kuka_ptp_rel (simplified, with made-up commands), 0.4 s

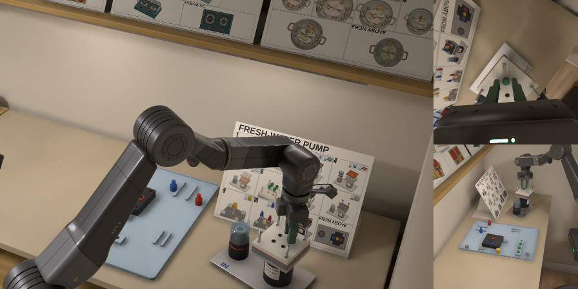R joints 44 52 55 0 74 27, 473 -493 164, 0 0 -100, -95 -33 0, 26. Torso joints 533. Base. Camera -711 -540 1219, 81 17 -56, 23 -97 4

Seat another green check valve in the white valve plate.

PTP_REL {A1 -1.38, A2 -4.13, A3 0.76, A4 -0.01, A5 3.40, A6 1.38}
GRIP(29.2)
